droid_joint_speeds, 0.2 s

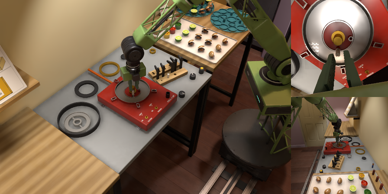R joints -13 37 98 0 45 83, 850 178 920, 0 0 -100, -94 -33 0, 21. Torso joints 545. Base. Camera 847 1260 1998, -3 -69 -72, -100 5 0

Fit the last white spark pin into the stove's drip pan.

[0.08, -0.23, 0.21, 0.00, 0.01, -0.37, 0.70, 0.000, 0.000, 0.000, 0.00]
